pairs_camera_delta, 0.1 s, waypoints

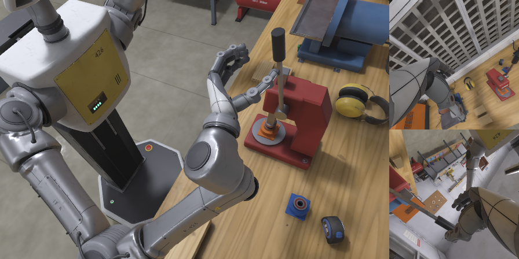R 126 -126 535, 76 -64 12, -58 -58 57, 66, tips 12 10 134, 25 92 136, 7 92 135, -11 92 132. L 210 -526 513, 9 54 84, -88 -35 32, 104, tips 9 10 133, 25 -112 135, 6 -113 135, -11 -113 131. Camera 1714, -9 -54 -84

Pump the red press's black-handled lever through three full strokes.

R: position x=+20 y=-18 z=+9 grip=-9 thumb thumb_x=+1 thumb_y=+5 thumb_z=+0 index index_x=+0 index_y=-5 index_z=+0 middle middle_x=+0 middle_y=-5 middle_z=+0 ring ring_x=+0 ring_y=-5 ring_z=+0 | L: position x=+0 y=+0 z=+0 rotation rx=+0.0 ry=+0.1 rz=+0.0
